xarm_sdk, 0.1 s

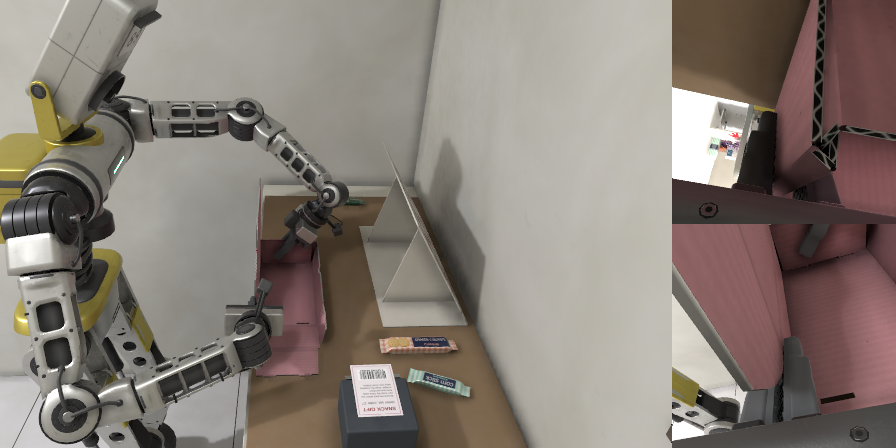R 379 -104 70, -1 94 -33, 100 0 -3, 3. L 426 111 51, -62 0 -79, 0 -100 0, 12. Base. Camera 432 -978 808, 10 85 -52, 99 -9 6
right.set_servo_cartesian([379.1, -104.4, 70.0, -174.4, -70.6, 84.4])
right.set_gripper_position(21)
left.set_servo_cartesian([425.7, 110.8, 50.9, -179.9, 38.1, 0.0])
left.set_gripper_position(96)
base.move(0.0, 0.0, 0.0)

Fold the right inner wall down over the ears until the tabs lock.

right.set_servo_cartesian([379.4, -105.7, 68.1, -174.1, -69.8, 83.9])
right.set_gripper_position(0)
left.set_servo_cartesian([426.3, 111.2, 51.6, -180.0, 38.1, 0.0])
left.set_gripper_position(72)
base.move(0.0, -0.2, 0.0)
